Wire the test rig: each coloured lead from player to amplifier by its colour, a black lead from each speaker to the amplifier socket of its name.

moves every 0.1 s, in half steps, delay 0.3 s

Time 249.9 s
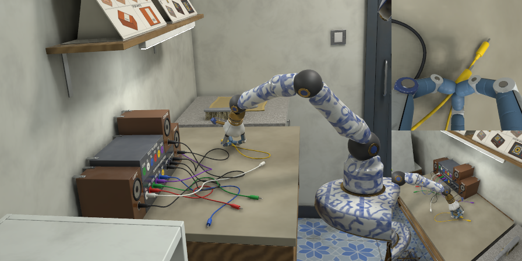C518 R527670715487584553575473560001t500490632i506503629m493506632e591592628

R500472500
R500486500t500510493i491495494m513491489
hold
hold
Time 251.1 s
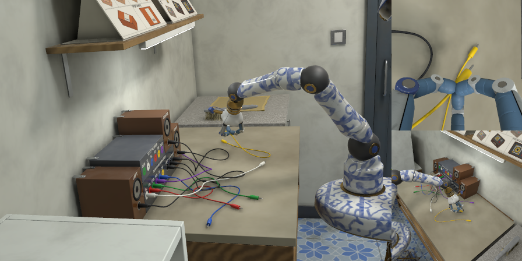C518 R524657708486584553573473562001t500491633i506503630m493506633e597588625

R461492388501468504500
R462492386501464504500
R461492388500464506500
R463492389500464506500
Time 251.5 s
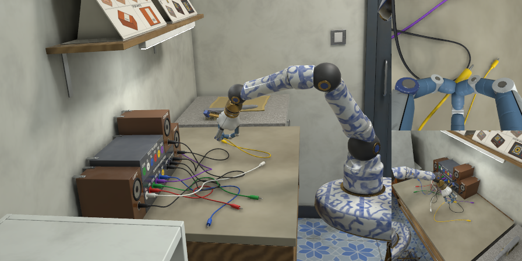C518 R516654684473582550560474575001t500491633i506503630m493506633e605585618

R461492388500464506500
R460492387500464506500
R458494391498464506500
R451500395498466506500
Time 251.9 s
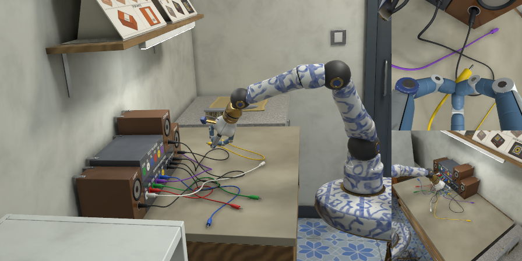C518 R507652660458581542540475588001t500491633i506503630m493506633e611584614

R442504403499468504500
R422510417499470504500
R410516442498472506500
R418534475496478505500
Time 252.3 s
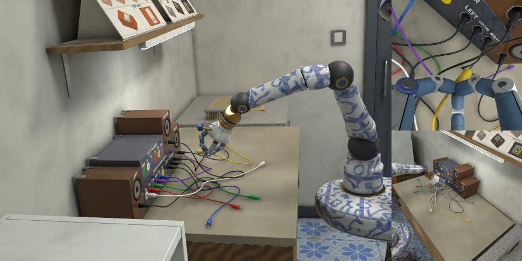C518 R498651636445579529516476596001t500491633i506503630m493506633e611584612

R437544498497486503500
R460538508499492502500
R477528507499496502500
R492516506
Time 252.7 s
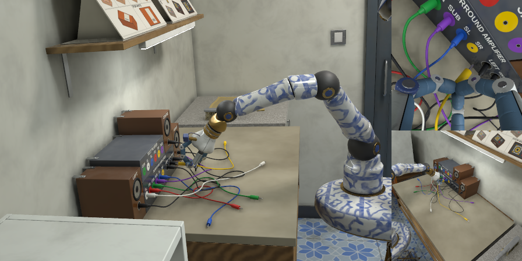C518 R480655622439577517498477597001t500491633i506503630m493506633e599592611

hold
hold
hold
R493498502500498500500
